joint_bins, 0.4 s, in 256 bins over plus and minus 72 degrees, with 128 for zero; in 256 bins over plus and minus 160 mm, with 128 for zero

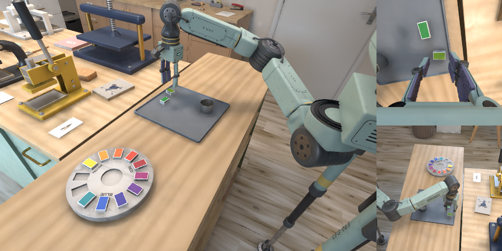R joints 54 107 -76 78 -76 107 -45, 773 -126 67, 0 1 -100, 96 -29 0, 44. Torso joints 569. Base. Camera 382 518 466, 32 -69 -64, -89 -46 5

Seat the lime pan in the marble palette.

129 126 126 131 126 126 128 93 128 128 128 128
